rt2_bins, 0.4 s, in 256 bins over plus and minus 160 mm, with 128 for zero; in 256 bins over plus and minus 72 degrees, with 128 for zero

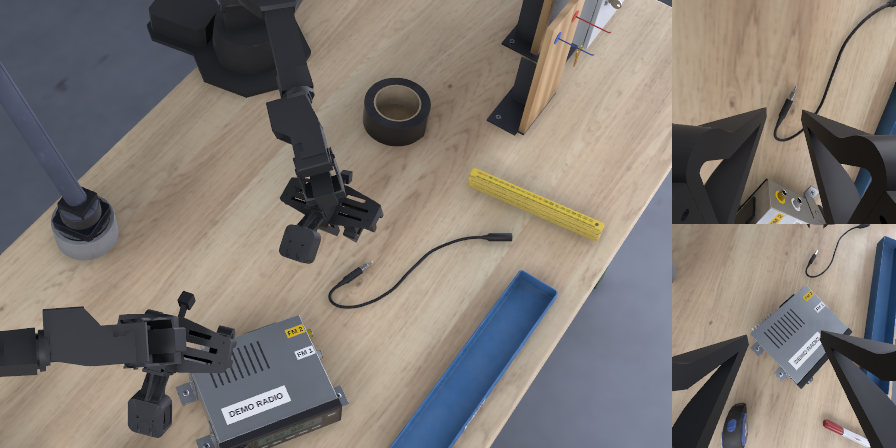R 322 -182 213, 7 54 -84, 98 11 16, 66. L 398 120 95, 21 15 -97, 98 -6 20, 32. Camera 708 -735 1481, -20 52 -83, 91 41 4

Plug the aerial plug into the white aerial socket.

0 128 128 128 128 128 128 0 136 122 112 140 135 96 131
